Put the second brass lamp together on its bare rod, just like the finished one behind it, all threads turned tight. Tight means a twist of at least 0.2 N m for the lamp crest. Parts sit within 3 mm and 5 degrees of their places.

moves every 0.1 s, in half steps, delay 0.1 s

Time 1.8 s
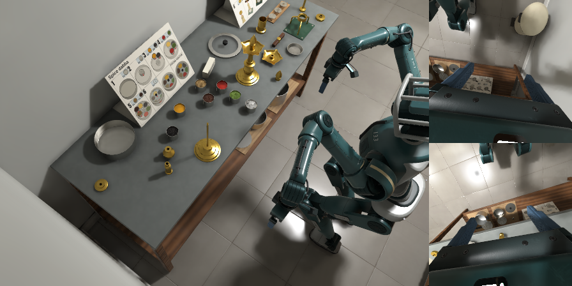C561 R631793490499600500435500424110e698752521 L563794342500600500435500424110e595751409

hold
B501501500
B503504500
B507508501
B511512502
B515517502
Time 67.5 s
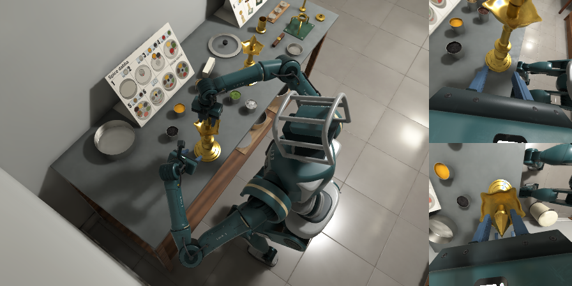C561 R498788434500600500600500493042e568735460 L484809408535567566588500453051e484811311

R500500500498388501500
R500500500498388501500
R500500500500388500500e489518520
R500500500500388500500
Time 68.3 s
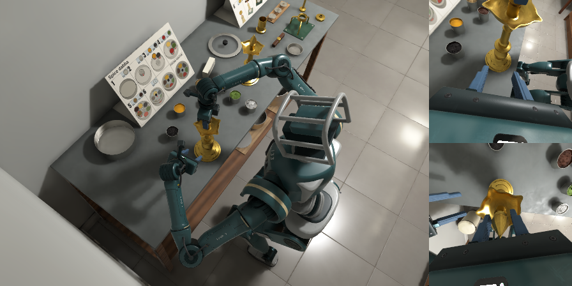C561 R498789435500600500508500600042e562744470 L484809408535567566588500453051e484811311

R502500499498388501500
R500500500498388501500
R498500501500388500500
R499500498500388500500
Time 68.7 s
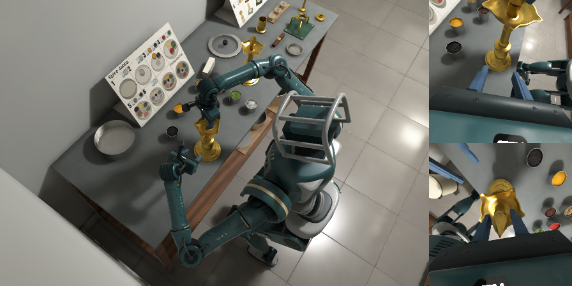C561 R498788435500600500424500565042e560749473 L484809408535567566588500453051e484811311

R499500498500388500500e491516505
R500500500500388500500
R500500500499388498500
R500502500497388500500
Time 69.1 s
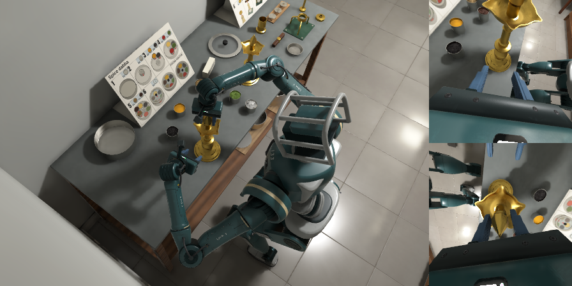C561 R498788434501600500401501487042e558753474 L484809408535567566588500453051e484811311

R500500500498386501500
R501500502498388501500e500500500
R500500500500388500500
R500498500500388500500e499500498
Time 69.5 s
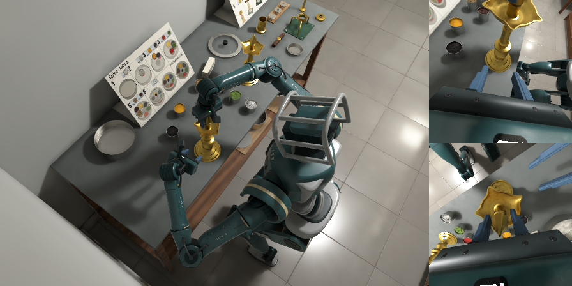C561 R498788434500600500443500418042e557755475 L484809408535567566588500453051e484811311

R500500500500388500500e502496499
R500500500498388501500
R500500500498388501500
R500502500500394500500e494512502
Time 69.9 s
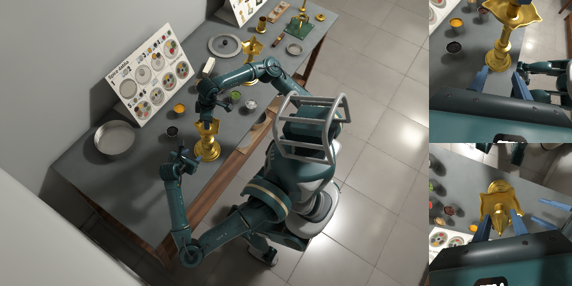C561 R498788435500600499512499401042e556756475 L484809408535567566588500453051e484811311

R500500500500432500500
hold
R500500500
R500500500500500500477
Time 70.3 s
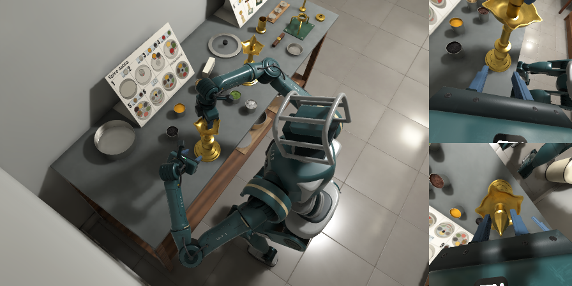C561 R498788435500600499541499409042e556757475 L484809408535567566588500453051e484811311

hold
hold
hold
hold
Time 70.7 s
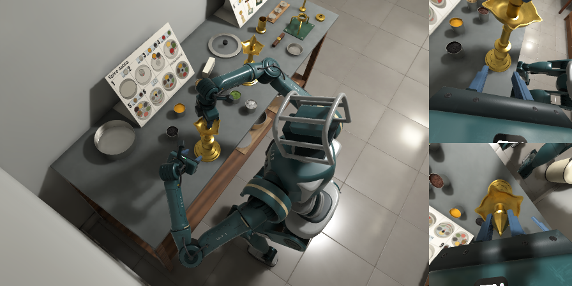C561 R498788434500600499541499409030e556757475 L484809408535567566588500453051e484811311

hold
R500500500500546500500
R500502500502594499500
R500502500502610499500
R500502500502610499500
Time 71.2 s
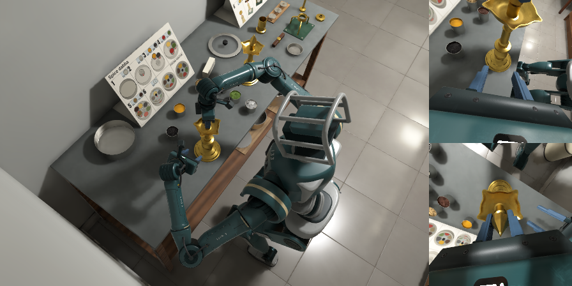C561 R498788434500600499479499402030e557755475 L484809409535567566588500453051e484811311

R500502500502612499500e510478494
R500502500502612499500
R500502500502612499500
R500502500503612497500
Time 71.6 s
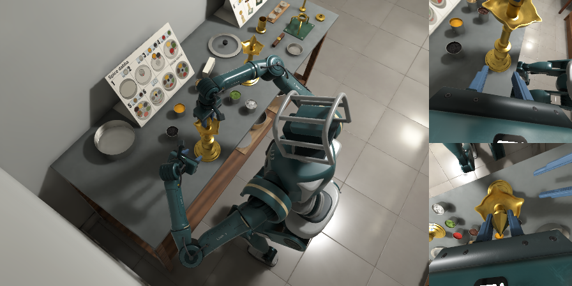C561 R498788434499600499419499441030e559751474 L484809409535567566588500453051e484811311

R500502500503612497500e510478484
R500502500502612499500
R499502498502612499500
R499502498502612499500
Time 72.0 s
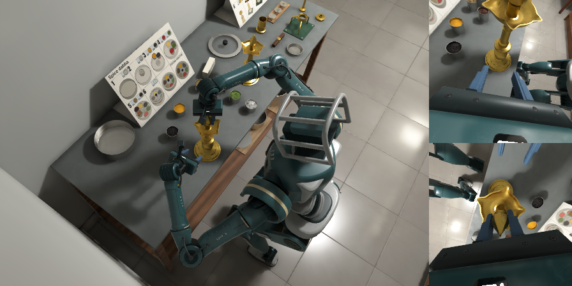C561 R498789435500600500402500520030e562746472 L484809408535567566588500453051e484811311

R499502498502612499500e511476482
R497502500502612499500
R497502500502612499500
R497502500500612500500
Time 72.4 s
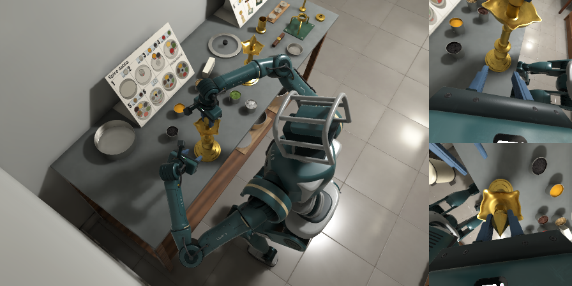C561 R498789434500600500449500586030e564742468 L484809408535567566588500453051e484811311

R497502500500612500500e513476478
R497502500500612500500
R496502501502612499500
R497502503502612499500
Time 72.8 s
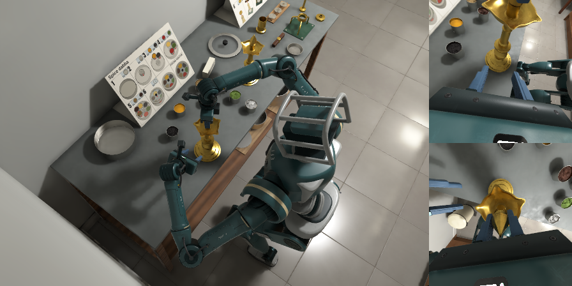C561 R498789434500600499529501596030e566737464 L484809408535567566588500453051e484811311

R497502503503612500500e512480468
R497502503503612500500
R497502503503612500500
R497502503502612499500e501494486
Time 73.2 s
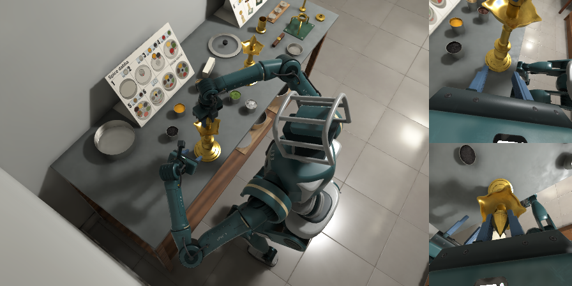C561 R498789434500600499590501543030e569733458 L484809408535567566588500453051e484811311

R498502504503612497500e496500498
R498502504502612499500e494504502
R498502504502612499500
R498502504500604497512
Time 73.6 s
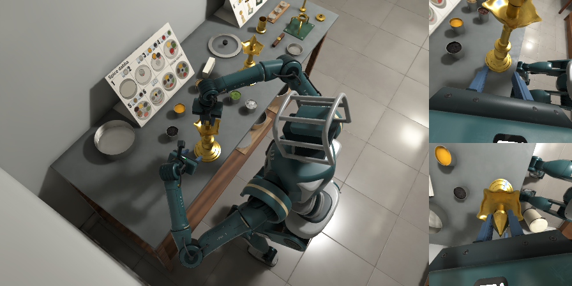C561 R498789434499600499589500454030e569733457 L484809408535567566588500453051e484811311

R500502503502566499500
R500502503502518499500
R500500500500458500500
R500498500499412498500
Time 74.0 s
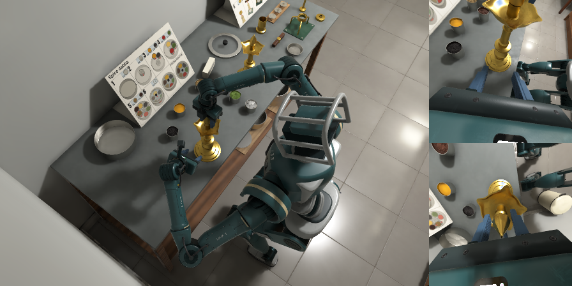C561 R498789434500600500586500448042e569732456 L484809408535567566588500453051e484811311

R500500500499390498500
R500500500500386500500
R500500500498388501500
R502500499498388501500
